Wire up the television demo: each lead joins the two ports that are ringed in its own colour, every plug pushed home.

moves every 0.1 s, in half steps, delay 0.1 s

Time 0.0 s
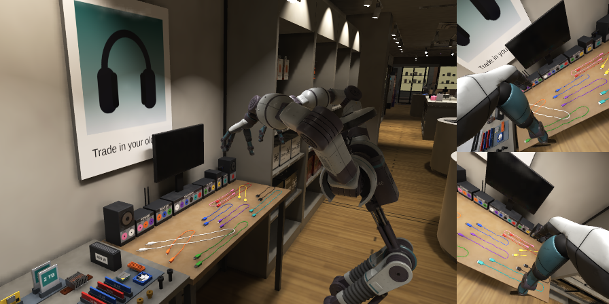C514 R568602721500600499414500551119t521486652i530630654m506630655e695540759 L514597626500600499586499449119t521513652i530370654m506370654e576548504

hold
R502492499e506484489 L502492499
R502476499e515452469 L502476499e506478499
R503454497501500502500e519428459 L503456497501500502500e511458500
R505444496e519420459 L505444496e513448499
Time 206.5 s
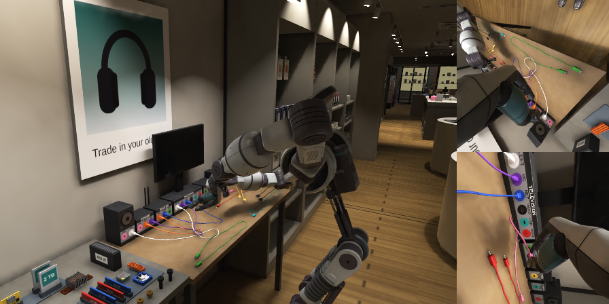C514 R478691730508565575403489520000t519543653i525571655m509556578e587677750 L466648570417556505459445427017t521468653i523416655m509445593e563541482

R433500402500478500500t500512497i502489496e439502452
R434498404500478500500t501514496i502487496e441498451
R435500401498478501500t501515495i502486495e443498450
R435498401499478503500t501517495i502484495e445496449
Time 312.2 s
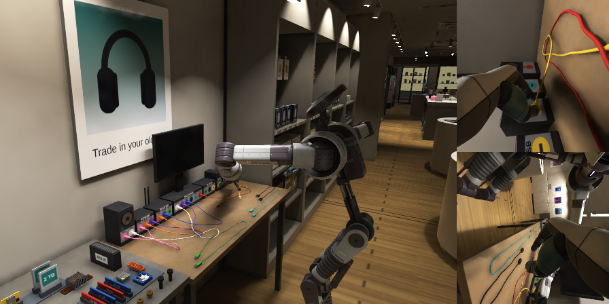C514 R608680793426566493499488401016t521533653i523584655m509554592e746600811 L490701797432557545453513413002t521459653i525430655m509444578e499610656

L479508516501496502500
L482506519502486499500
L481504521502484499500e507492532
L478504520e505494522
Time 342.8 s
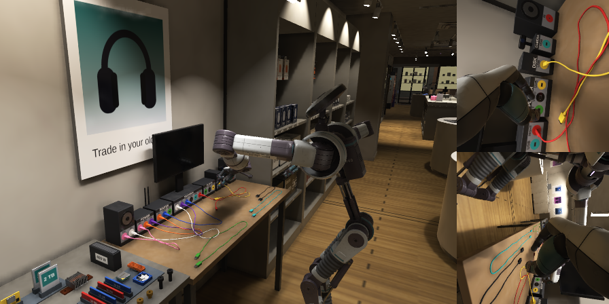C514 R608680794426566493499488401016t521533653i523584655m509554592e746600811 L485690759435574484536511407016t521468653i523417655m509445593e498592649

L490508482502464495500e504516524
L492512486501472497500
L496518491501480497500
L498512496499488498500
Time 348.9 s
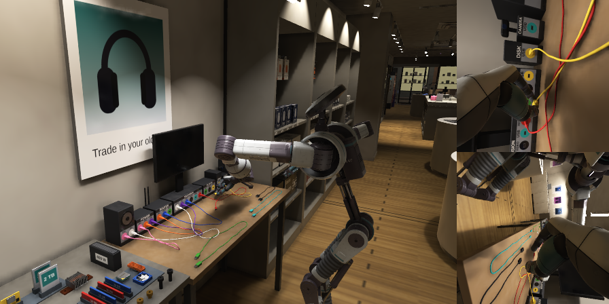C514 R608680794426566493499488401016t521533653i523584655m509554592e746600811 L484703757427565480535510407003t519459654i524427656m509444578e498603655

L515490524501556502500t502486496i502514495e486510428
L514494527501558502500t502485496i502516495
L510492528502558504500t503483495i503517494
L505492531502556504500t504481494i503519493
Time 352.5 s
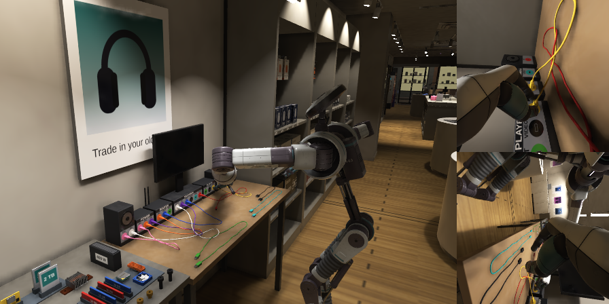C514 R608680794426566493499488401016t521533653i523584655m509554592e746600811 L481702777434561544455514412003t519459653i525428655m509444579e496611635

L491500504
L498502501
L501502502
hold
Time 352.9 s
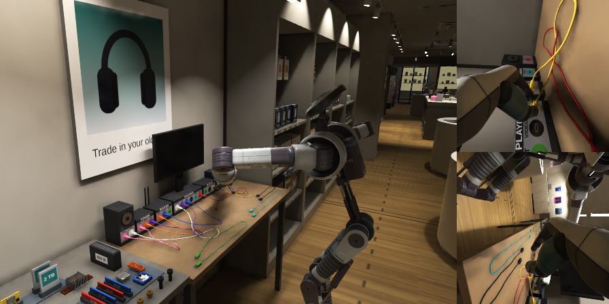C514 R608680794426566493499488401016t521533653i523584655m509554592e746600811 L481702777434561544455514412003t518459653i525429655m509444579e496611635

hold
hold
hold
L500500504
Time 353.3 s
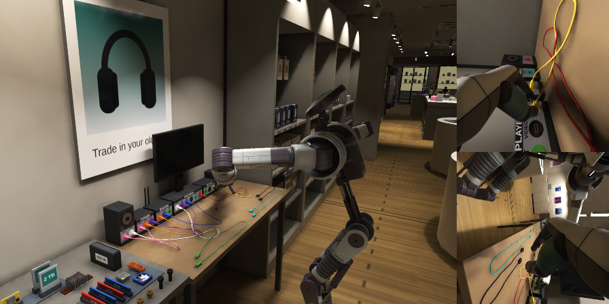C514 R608680794426566493499488401016t521533653i523584655m509554592e746600811 L481702777434561544455514412003t519459653i525429655m509444579e496611635

L501500506
hold
hold
hold
hold
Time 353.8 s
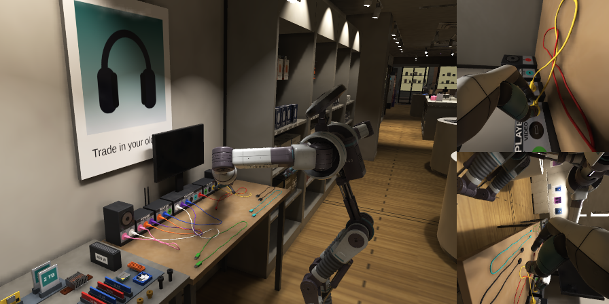C514 R608680794426566493499488401016t521533653i523584655m509554592e746600811 L481702778434561544455514412003t519459653i525429655m509444579e496611636

L507500495498500501500
L515500489496500502500
L515500489497500503500t505481494i502518493
L508500492496500502500t504487497i501512496m500500499
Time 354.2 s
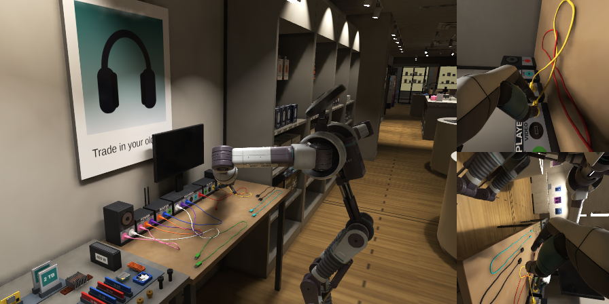C514 R607680794426566493499488401016t521533653i523584655m509554592e746600811 L483702776433560543455512412003t518459653i525429655m509444579e496609636

L502502495t504489497i500510497
Lt504487497i501511497
Lt504488497i502510497
L500498500
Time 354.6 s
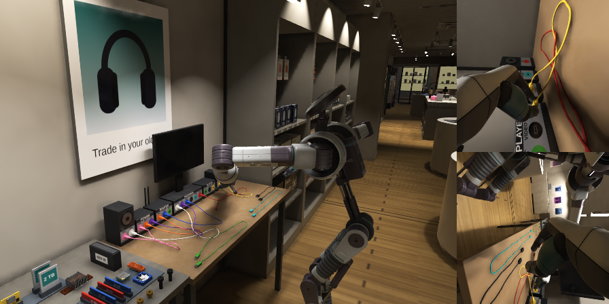C514 R608680794426567493499488401016t521533653i523584655m509554592e746600811 L484702776433561542455511412003t520459653i524427656m509444578e496608636

Lt503489497i502512496
hold
L498498501501498502500
L495496504505498502500
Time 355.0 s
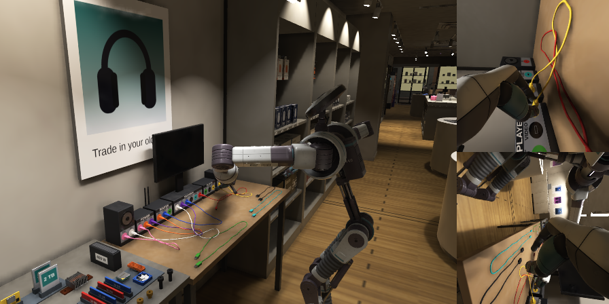C514 R608680794426566493499488401016t521533653i523584655m509554592e746600811 L484702776433561542455511412003t520459653i524428656m509444578e496608636

L493496505507500501500
L495498504504500500500
L497498503
L497500499
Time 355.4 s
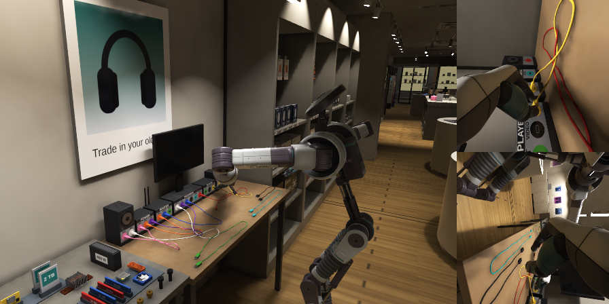C514 R607680794426567493499488401016t521533653i523584655m509554592e746600811 L482701777432559543455513412003t520459653i524428656m509444578e496611635

L496500495
L495500498t501489497
L500500504
L501500506
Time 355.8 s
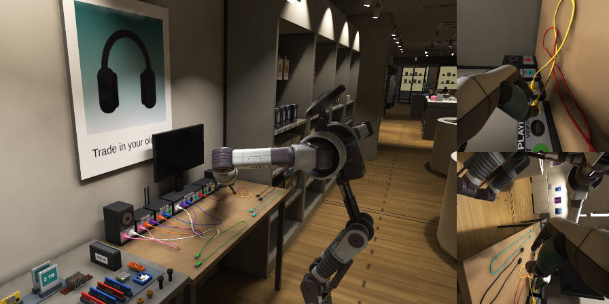C514 R608680794426566493499488401016t521533653i523584655m509554592e746600811 L482701776432559543455513412003t519459653i524428656m509444578e496611634

L499500503
L496500495
L497500497e500494500
L500500504
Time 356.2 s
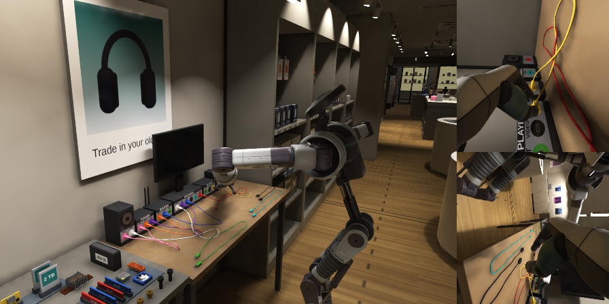C514 R608680794426566493499488401016t521533653i523584655m509554592e746600811 L481701777432559543455513412003t519459653i524428656m509444578e496611634

L501500508
L499502503
L494500496
Lt502488497m500500501
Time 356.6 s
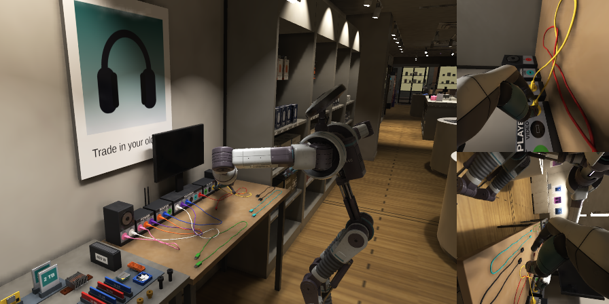C514 R608681794426566493499488401016t521533653i523584655m509554592e746600811 L481701777432559543455513412003t519459653i524428656m509444578e496611635

L497500503t502486496i502514495
L500500509i502515495
L497500503i502514496
L492500497t503484496i503516495
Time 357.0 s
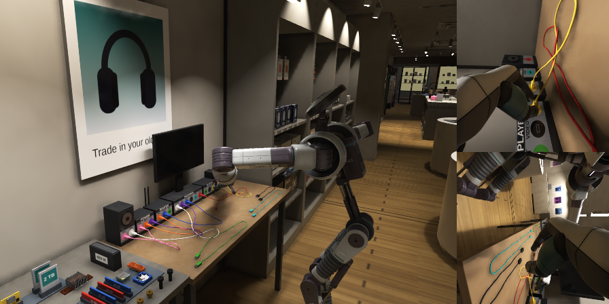C514 R608680794426566493499488401016t521533653i523584655m509554592e746600811 L481701778432559544455513412003t519459653i524428655m509444579e496611635

L491500500t502482495i503518494
L493500505t502481494i503520492
L497500508t503478493i503522491
L495500504
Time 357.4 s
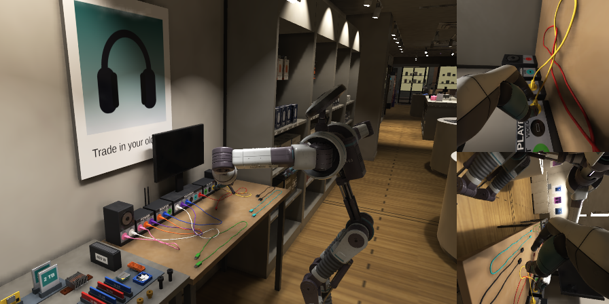C514 R608680794426566493499488401016t521533653i523584655m509554592e746600811 L480701778432559543455513412003t519459653i524429655m509444579e496611635

L493500499i504521492
L491500500506500498500
L491500504511500495500
L491502504511500495500
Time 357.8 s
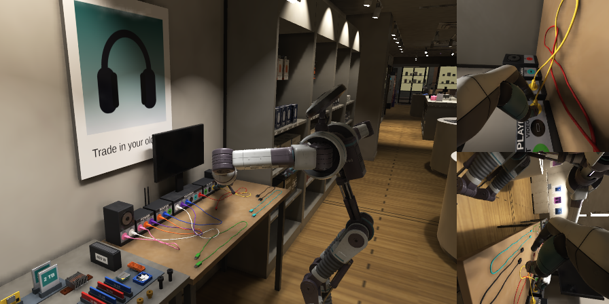C514 R608680794426566493499488401016t521533653i523584655m509554592e746600811 L480701777433559545455516412002t519459653i525429655m509444579e496613634

L498502501500500500500
hold
hold
hold
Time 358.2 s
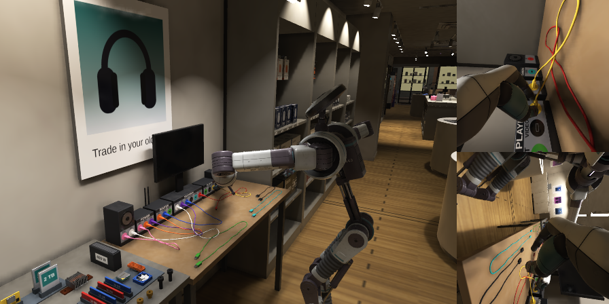C514 R608680794426566493499488401016t521533653i523584655m509554592e746600811 L480702777433559545456517412002t518459653i526429655m509444579e496615632

hold
hold
L500500504
L501500506
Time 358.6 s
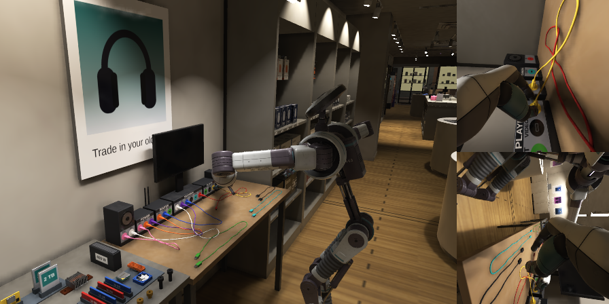C514 R608680794426566493499488401016t521533653i523584655m509554592e746600811 L480702777433559545456517412002t518459653i526429655m509444579e496615632

L501500506
hold
hold
L498502505498502501500t506468488i504529487
